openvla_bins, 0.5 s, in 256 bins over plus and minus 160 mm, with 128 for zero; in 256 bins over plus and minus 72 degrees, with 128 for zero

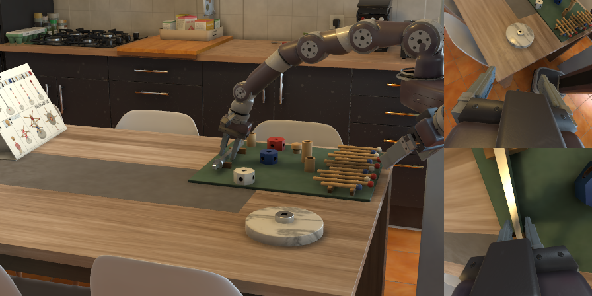R 19 19 2244, -25 90 36, 92 34 -22, 29. L 367 17 1346, -40 47 79, 84 -15 52, 94. Base. Camera 1445, -1 -96 -29

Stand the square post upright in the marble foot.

127 122 127 128 128 128 1 128 128 127 128 128 128 255 128 128 128
